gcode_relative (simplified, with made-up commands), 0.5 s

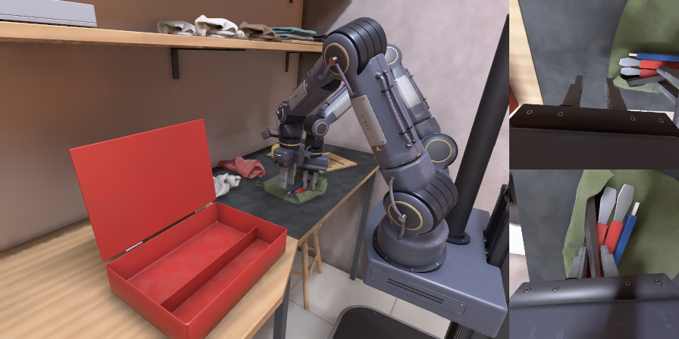R 412 -66 23, 0 0 -100, 98 22 0, 21. L 430 84 87, 0 0 -100, -9 -100 0, 34. Base. Camera 57 845 471, 51 -77 -38, -83 -56 2

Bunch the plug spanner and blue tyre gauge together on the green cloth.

T1 G91 G1 X-0.6 Y-0.1 Z0.0 A0.0 B-0.3 C0.0 S14.4
